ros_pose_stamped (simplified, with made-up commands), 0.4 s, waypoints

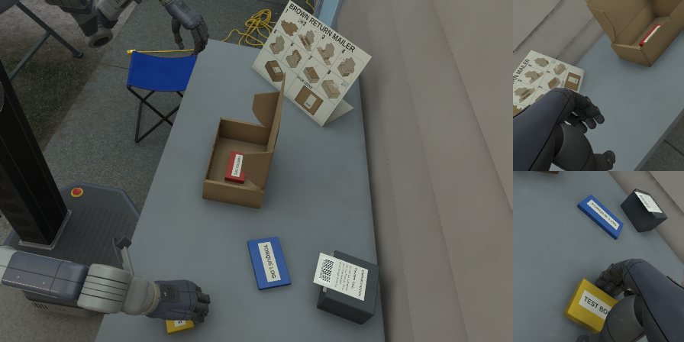R 506 -408 837, 0 0 -100, 92 38 0, 73, tips 15 3 124, 21 90 126, 4 91 125, -12 91 122, -27 91 109. L 363 335 962, 13 -4 -99, -93 33 -14, 40, tips 15 -19 124, 21 -74 126, 4 -75 125, -12 -75 122, -28 -77 109. Base. Camera 584 -675 1663, 5 63 -77, 98 11 15
right_pose: {position: {x: 0.5063, y: -0.4083, z: 0.8372}, orientation: {x: -0.557, y: -0.831, z: 0.000, w: 0.001}}
right_gripper: {position: 0.0728}
right_thumb: {thumb_x: 0.0151, thumb_y: 0.0028, thumb_z: 0.1244}
right_index: {index_x: 0.0211, index_y: 0.0904, index_z: 0.1256}
right_middle: {middle_x: 0.0038, middle_y: 0.0907, middle_z: 0.1252}
right_ring: {ring_x: -0.0124, ring_y: 0.0914, ring_z: 0.1217}
right_little: {little_x: -0.0269, little_y: 0.0908, little_z: 0.1086}
left_pose: {position: {x: 0.3628, y: 0.3347, z: 0.9616}, orientation: {x: -0.574, y: 0.816, z: -0.056, w: 0.042}}
left_gripper: {position: 0.0401}
left_thumb: {thumb_x: 0.0152, thumb_y: -0.0195, thumb_z: 0.1243}
left_index: {index_x: 0.0208, index_y: -0.0745, index_z: 0.1256}
left_middle: {middle_x: 0.0041, middle_y: -0.0747, middle_z: 0.1253}
left_ring: {ring_x: -0.0124, ring_y: -0.0748, ring_z: 0.1220}
left_little: {little_x: -0.0276, little_y: -0.0767, little_z: 0.1089}
base: {forward: 0.0000, left: 0.0000, turn_left: 0.000}

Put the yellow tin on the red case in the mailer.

right_pose: {position: {x: 0.5063, y: -0.4090, z: 0.8363}, orientation: {x: -0.556, y: -0.831, z: 0.001, w: 0.001}}
right_gripper: {position: 0.0533}
right_thumb: {thumb_x: 0.0151, thumb_y: 0.0148, thumb_z: 0.1244}
right_index: {index_x: 0.0212, index_y: 0.0794, index_z: 0.1256}
right_middle: {middle_x: 0.0038, middle_y: 0.0787, middle_z: 0.1251}
right_ring: {ring_x: -0.0124, ring_y: 0.0794, ring_z: 0.1217}
right_little: {little_x: -0.0279, little_y: 0.0788, little_z: 0.1096}
left_thumb: {thumb_x: 0.0148, thumb_y: -0.0196, thumb_z: 0.1249}
left_index: {index_x: 0.0211, index_y: -0.0747, index_z: 0.1258}
left_middle: {middle_x: 0.0042, middle_y: -0.0748, middle_z: 0.1253}
left_ring: {ring_x: -0.0124, ring_y: -0.0749, ring_z: 0.1220}
left_little: {little_x: -0.0276, little_y: -0.0766, little_z: 0.1089}
base: {forward: -0.0002, left: 0.0000, turn_left: 0.000}
